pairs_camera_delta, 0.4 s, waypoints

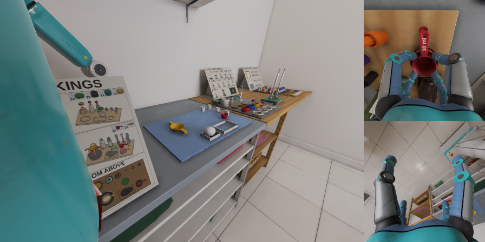R 506 23 -180, 0 91 42, -64 -33 70, 126, tips 0 -73 123, 72 0 123, 0 72 123, -72 0 123. L -338 -8 566, 0 90 44, 99 -5 9, 44, tips 0 29 123, 29 0 123, 0 -29 123, -28 0 123. Base. Head 50 25. Camera 292, 0 -91 -42

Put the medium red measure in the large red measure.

R: position x=+0 y=+0 z=+0 thumb thumb_x=+0 thumb_y=+0 thumb_z=+0 middle middle_x=+0 middle_y=+0 middle_z=+0 ring ring_x=+0 ring_y=+0 ring_z=+0 | L: position x=+0 y=+1 z=+0 rotation rx=+0.1 ry=+0.0 rz=+0.0 grip=+12 thumb thumb_x=+0 thumb_y=+5 thumb_z=+0 index index_x=+5 index_y=+0 index_z=+0 middle middle_x=+0 middle_y=-8 middle_z=+0 ring ring_x=-7 ring_y=+0 ring_z=+1
